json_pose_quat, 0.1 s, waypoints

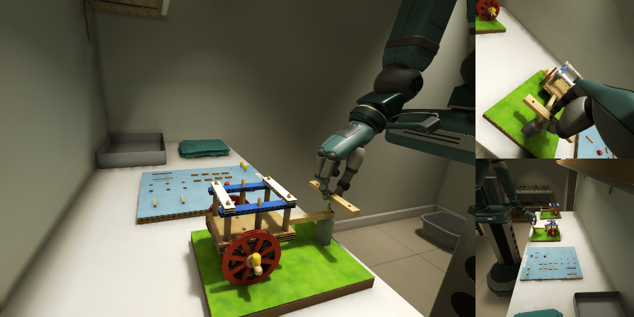R 32 410 135, 0 4 -100, -4 100 4, 4, tips 16 34 124, 16 60 125, 7 46 63. Base. Camera -305 714 326, 90 -30 -30, -30 -95 5
{"arm": {"position": [0.032, 0.410, 0.135], "rotation": [0.003, -0.020, 1.000, 0.019], "gripper": 0.004, "thumb": [0.016, 0.034, 0.124], "index": [0.016, 0.060, 0.125], "middle": [0.007, 0.046, 0.063]}, "base": [0.000, 0.000, 0.000]}

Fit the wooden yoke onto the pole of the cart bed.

{"arm": {"position": [0.031, 0.410, 0.128], "rotation": [0.004, -0.021, 1.000, 0.019], "gripper": 0.000, "thumb": [0.016, 0.041, 0.122], "index": [0.017, 0.054, 0.124], "middle": [0.007, 0.046, 0.062]}, "base": [0.001, 0.000, 0.000]}
